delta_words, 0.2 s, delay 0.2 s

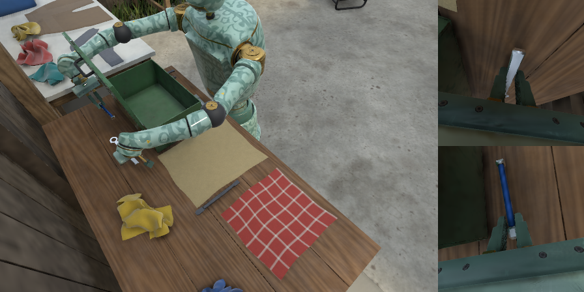R -575 806 840, 47 80 -37, -71 9 -70, 15. L -375 808 549, -36 86 37, -71 1 -71, 15. Base. Camera 863, -2 81 59, 100 2 0

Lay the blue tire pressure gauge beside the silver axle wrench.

R left 8 up 3 away 11 cw 1 close 15 L right 9 up 6 near 10 tipaway 0 close 15 B500500500
